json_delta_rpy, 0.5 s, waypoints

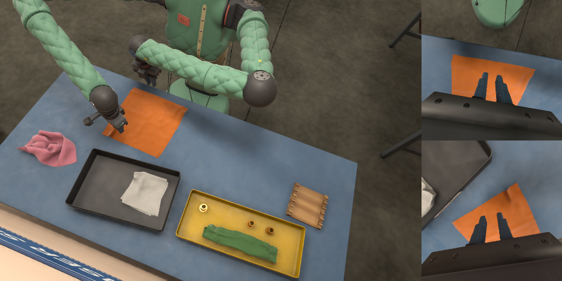R 755 -80 117, -3 0 -100, -36 -93 1, 24. L 489 -64 110, -2 11 -99, 5 99 11, 18. Base. Camera 1150 373 1089, -45 -8 -89, -35 93 9

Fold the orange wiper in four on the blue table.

{"right": {"position": {"x": -0.9, "y": 32.1, "z": -15.1}, "rotation": {"roll": 0.4, "pitch": -1.6, "yaw": 17.6}}, "left": {"position": {"x": 0.5, "y": 33.4, "z": -7.2}, "rotation": {"roll": -5.7, "pitch": -0.9, "yaw": -0.8}}}
